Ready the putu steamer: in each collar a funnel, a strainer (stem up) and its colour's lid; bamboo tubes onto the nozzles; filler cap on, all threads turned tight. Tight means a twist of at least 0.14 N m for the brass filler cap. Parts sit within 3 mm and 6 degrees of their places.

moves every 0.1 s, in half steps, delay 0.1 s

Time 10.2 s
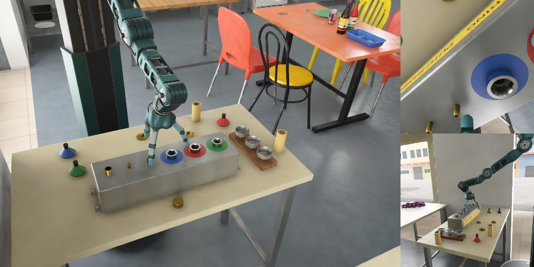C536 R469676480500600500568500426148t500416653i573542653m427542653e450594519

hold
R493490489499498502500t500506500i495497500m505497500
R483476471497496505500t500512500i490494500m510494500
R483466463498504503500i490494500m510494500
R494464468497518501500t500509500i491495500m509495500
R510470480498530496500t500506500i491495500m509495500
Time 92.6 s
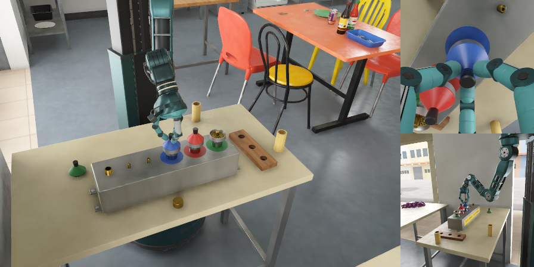C536 R478660472500600500449500586018t500482652i515509652m485509652e467638543

R493464500t500495501i505503501m495503501
R482472498
R463480498500502500500
R444484499t500498500i502501500
R423488499500504500500
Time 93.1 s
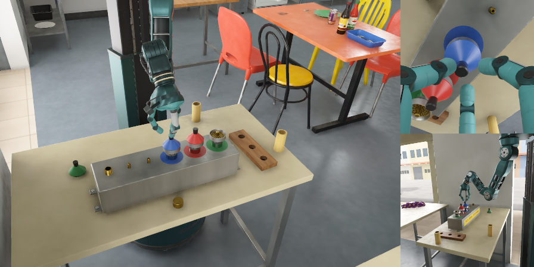C536 R475653472500600500449500586030t500476653i520512653m480512652e465636539

R407490499
R394500500502504501500
R390512503
R396530509500502500500
R401546512499502502500
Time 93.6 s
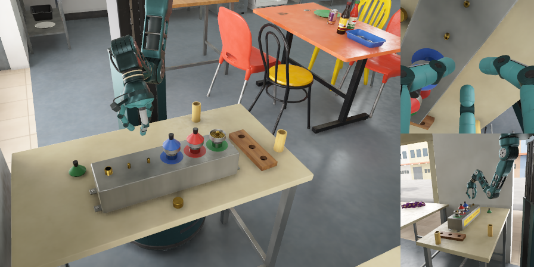C536 R451652472500600500452500588032t500475653i521512652m479512652e455635538

R409560514499504502500
R412566514499504502500
R410568513500506500500
R407564510500506500500
R405558509499506502500
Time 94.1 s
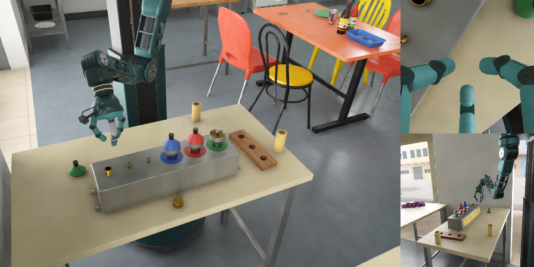C536 R427667475500600500455500589032t500475653i521512652m479512652e447637544

R406550508499506502500
R413542507499506502500
R421536505500506500500
R431530505
R442522502499504502500
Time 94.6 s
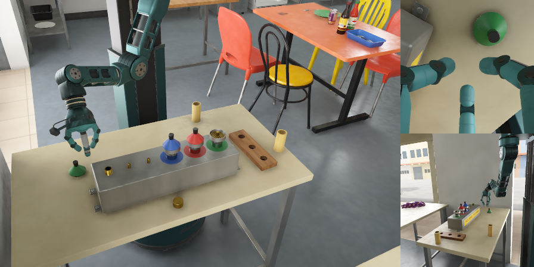C536 R404680477501600500460500591032t500475653i521512652m479512652e437634544

R457516501
R470512503
R484506499500502500500
hold
R500500500
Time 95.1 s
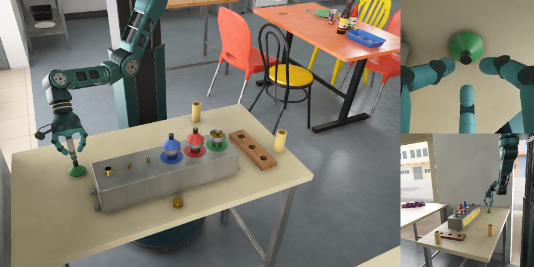C536 R394684478501600500462501592032t500475653i521512652m479512652e432631542

hold
R502502501
R503512499
R504526498501500503500
R502536497
R503540499t500503500i498499500m502499500
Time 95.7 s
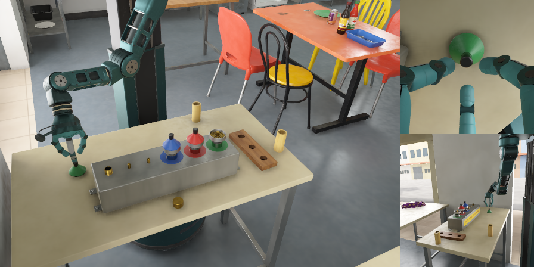C536 R394686477500600500462500593032t500475653i521512652m479512652e432631542

R500536500t500509500i493496500m507496500
R500530500t500512500i490494500m510494500
R500522500t500508500i492495500m508496500
R500516500t500504498i494497497m506497497
Rt500507496i490494494m510495494
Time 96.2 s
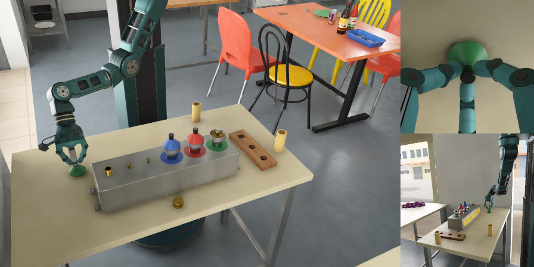C536 R394695477499600500462500592014t500485653i514508653m486508653e432631542

Rt500511494i487492492m514492492
Rm512493493
Rm512493494
Rt500509496
hold
R502498501
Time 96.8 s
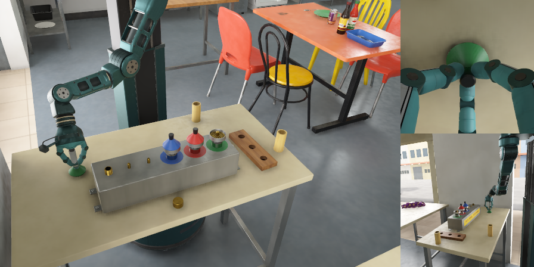C536 R394696477499600500462500592011t500487651i512507651m488507652e432631542

R506488501500498500500
R514478504
R529474506500494500500
R546474512500492500500
R567472518501488498500
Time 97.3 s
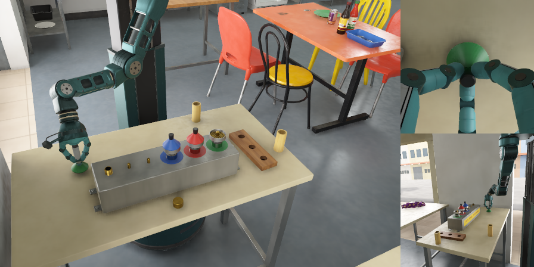C536 R398692478499600500459500591011t500487652i512507651m488507652e434632544

R582466520501486498500
R591462524500484500500
R596458527500484500500
R600456529501484498500
R598454528501484498500
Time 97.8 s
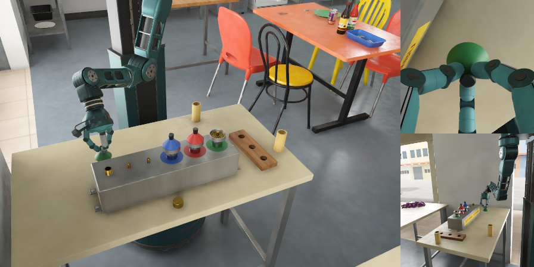C536 R420682484499600500448500585011t500487652i512507651m488507652e446639552

R596452527501484498500
R596452527501484498500
R596452527501484498500
R596450527501484498500
R597450525501486498500
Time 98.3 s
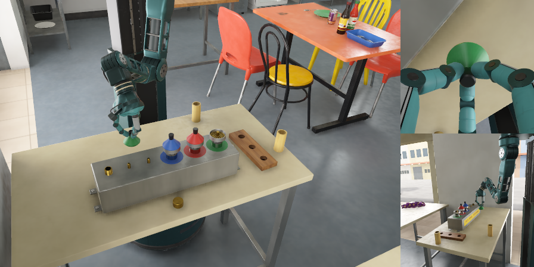C536 R445670491499600500436500577011t500487652i512507651m488507652e456643558

R597450522501486498500i489493494m511492493
R598452521501486498500
R599452519501486498500
R601454515501486498500
R603456512500488500500
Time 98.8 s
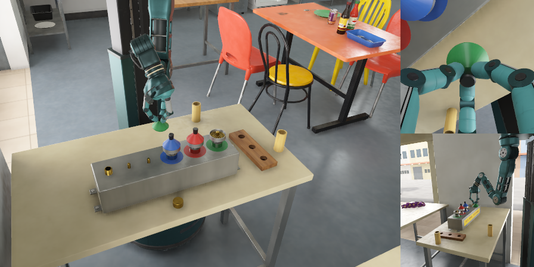C536 R470658497499600500427500568011t500487652i512507651m488507651e462643559

R605462506500488500500
R607470498501490498500
R607482491501490498500
R604492484499492497500i489492494m511492493
R592504477499494497500i489492494m511492493
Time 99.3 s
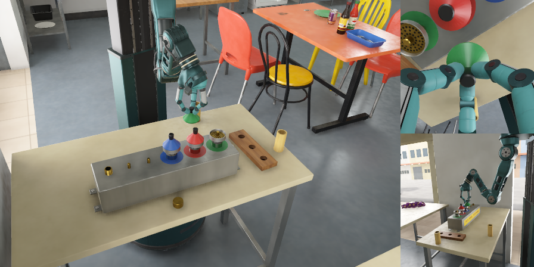C536 R497650497499600500421499561011t500487652i512507651m488507651e471641551

R580510474499496497500i489492494m511492493
R565516474500496500500i489492494m511492494
R551518478i489492494m511492494
R538518481498498499500i489492493m511492493
R525516487i489492493m511492493
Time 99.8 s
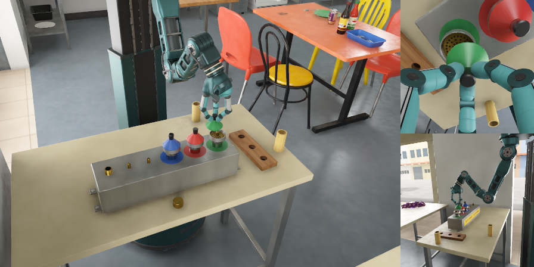C536 R515653491499600500419499558011t500487652i512507652m488507652e479638546

R511508493i489492493m511492493
Ri490492494m511492493
R500500500i490492494m511492493
Ri490492494m511492493
Ri490492494m511492493
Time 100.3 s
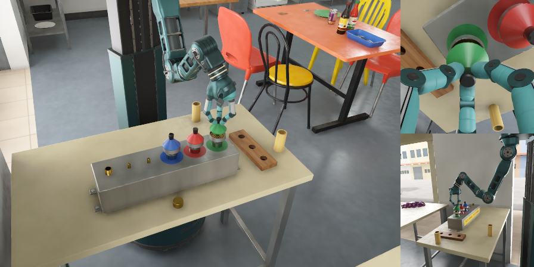C536 R517655489500600500419500558011t500487652i512507652m488507652e480638546

R500508500t500510495i490492494m511492493
R500516500i490492494m511492493
R500522500i490492494m511492493
R500520500i490492494m511492493
R500518500i490492494m511491493
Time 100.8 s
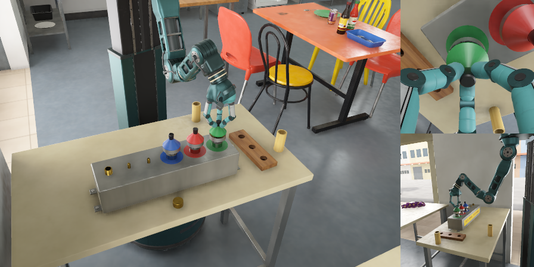C536 R517659489500600500419500558011t500487652i512507652m488507652e480639548

R500514500i490492494m511491493
Ri490492494m511491493
Ri490492494m511491494
Ri490492494m511491494
Ri490491494m510491494
Rt500507496i492494495m508493495
Rt500502499i497498499m503498499
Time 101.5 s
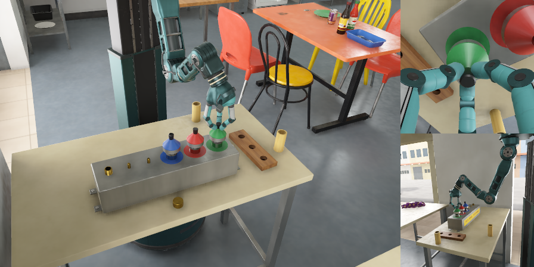C536 R517660489500600499419500558011t500487651i512507652m488507652e479639549

R499502502t500499500i501500500m499500500
Rt500499500i501501500m499501500
R500502500t500498500i502501500m498501500
Rt500498500i502501500m498501500
R500496500t500496500i503502500m497502500
R500480500t500496500m497502500
R502464501
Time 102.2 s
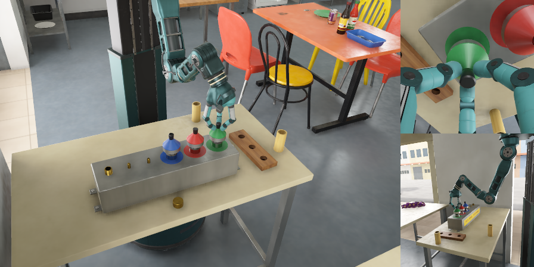C536 R517660489500600500419500558017t500483652i515509652m485509652e479639549

R508454503t500492500i506504500m493504500
R519456507500498500500t500488501i511506501m489506501
R542464516500496500500t500485501i513507501m487507501
R561478526502494501500
R579496535502492501500
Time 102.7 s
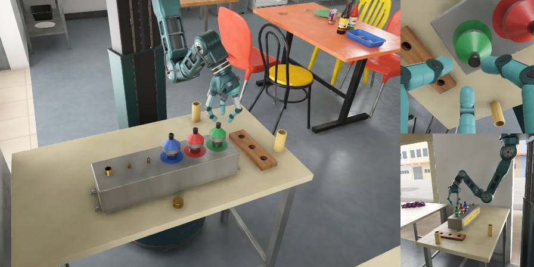C536 R521651491500600500418500557042t500470652i525514653m475515653e483637545

R589516539500488500500
R593536539501480498500
R593548539501476498500
R595554540501472498500
R595554540498470499500
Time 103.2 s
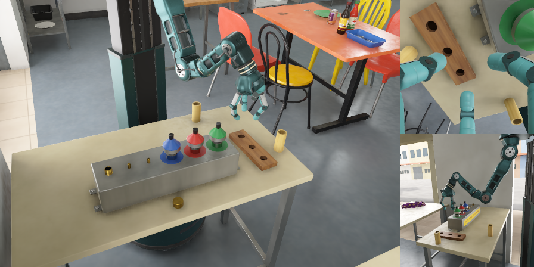C536 R543656500499600501411499545053t500464653i530517653m470517653e492636548

R595554540498468499500
R593550539499470497500
R588546536501472498500
R579538532499476497500
R566532527499480497500
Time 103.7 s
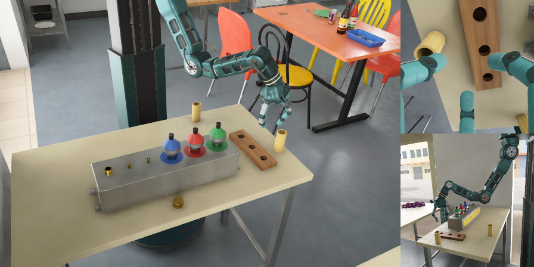C536 R567669510499600500402499521054t500464653i530517653m470517653e501633551

R552526523499482497500
R540520515501486498500
R530516512501490498500
R516508505
hold
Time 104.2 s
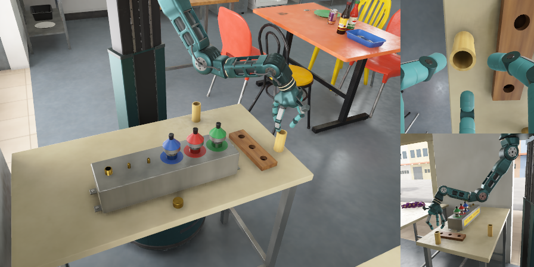C536 R580675516500600500400500507054t500464653i530517653m470517653e508629551

hold
R500500500
hold
R500508500
R500522500
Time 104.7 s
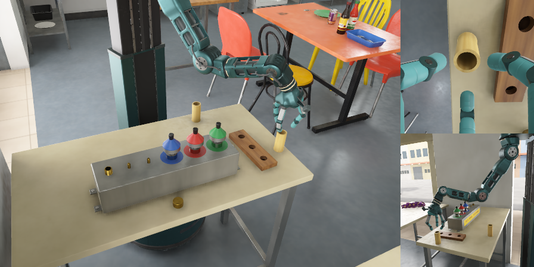C536 R581676516500600500400500506054t500464653i530517653m470517653e508629551

R499534502
R500542500
R500542500t500506500i494497500m506497500
R500538500t500512500i489494500m511494500
R500530500t500513500
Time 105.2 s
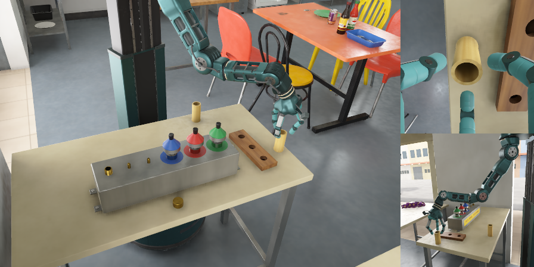C536 R581684516500600500400500506052t500465653i530517653m470517653e507630551

R500524500t500505499i494496498m507496498
R500514500t500509496i487492494m513492494
Rt500514493i480489489m520488489
Rt500515493
Rt500515494i480489490m520489490
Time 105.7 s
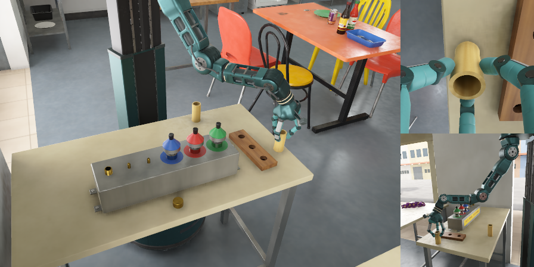C536 R581689516500600500400500506032t500475652i521512652m479512652e507630552

hold
hold
R496486495
R489472491500502500500
R476460478500508500500
R462458467500510500500
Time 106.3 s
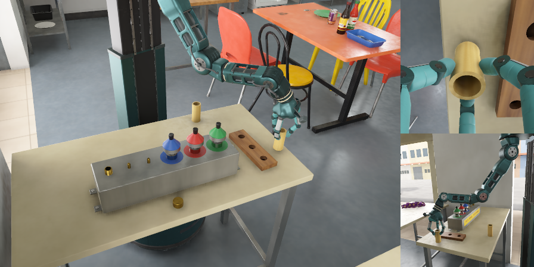C536 R580686515500600500400500507031t500476652i521512652m479512652e507630551

R447450453500512500500
R436446444499514502500
R428444437499516502500
R425446435500516500500
R421446434500514500500
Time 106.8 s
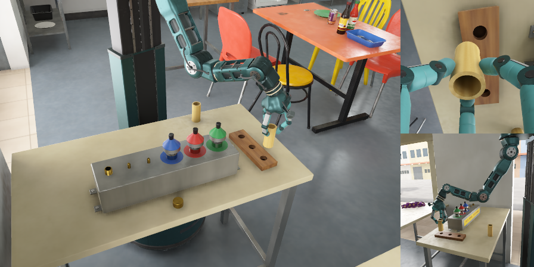C536 R564672501500600500402500519031t500476652i521512652m479512652e500632548

R419448433502512501500
R418452435501512503500
R418454435499512502500
R414456437499512502500
R411458438500512500500
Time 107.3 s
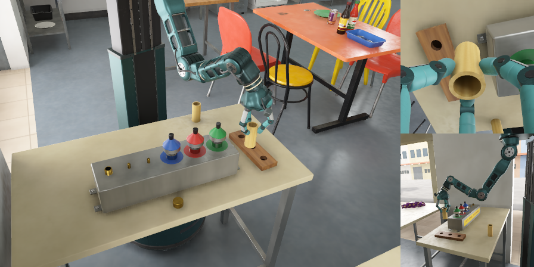C536 R543660485500600500405500530031t500476652i521512652m479512652e493631540

R410460440500510500500
R406462442502510501500
R405462444501510503500
R403466447499510502500
R400470452500510500500
